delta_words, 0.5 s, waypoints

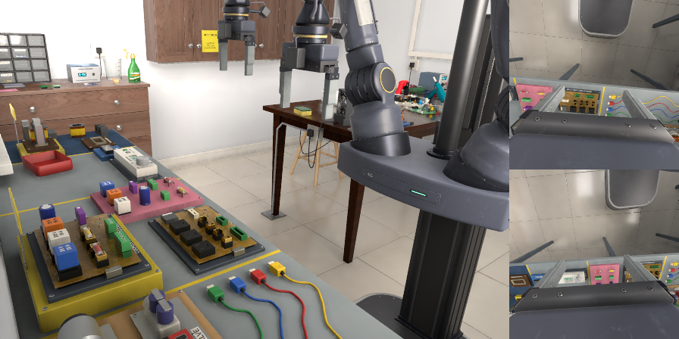R -48 111 1075, 0 100 0, 59 0 -80, 110. L 105 150 772, 0 100 0, 60 0 -80, 110. Base. Camera 414, 1 35 94, 100 -3 0

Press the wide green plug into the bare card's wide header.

R right 3 up 1 away 1 L right 3 up 2 away 1 B525494500
